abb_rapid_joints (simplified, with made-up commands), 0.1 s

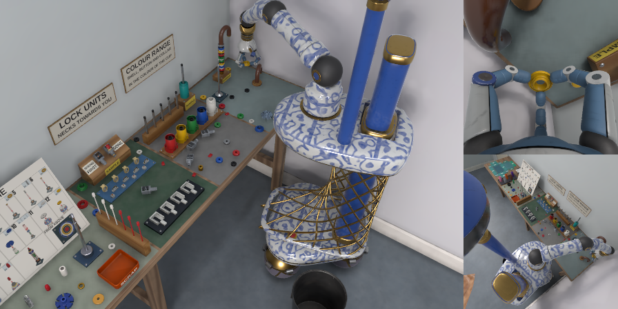R joints 36 71 -16 59 19 52 -60, 503 -412 40, 1 0 -100, 99 13 1, 34, tips 0 -26 132, 22 12 132, -21 12 132. Torso joints 585. Base. Camera -87 1408 1376, 24 -65 -72, -94 -34 0
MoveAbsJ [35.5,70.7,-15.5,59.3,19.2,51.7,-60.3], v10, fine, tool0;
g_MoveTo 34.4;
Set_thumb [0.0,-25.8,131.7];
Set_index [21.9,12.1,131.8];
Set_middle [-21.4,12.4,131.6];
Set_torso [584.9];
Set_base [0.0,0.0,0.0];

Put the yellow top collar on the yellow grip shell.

MoveAbsJ [32.1,62.6,-17.2,69.1,19.6,50.9,-61.8], v400, fine, tool0;
g_MoveTo 19.6;
Set_thumb [0.0,-23.7,130.9];
Set_index [18.1,10.8,129.6];
Set_middle [-18.5,10.4,130.6];
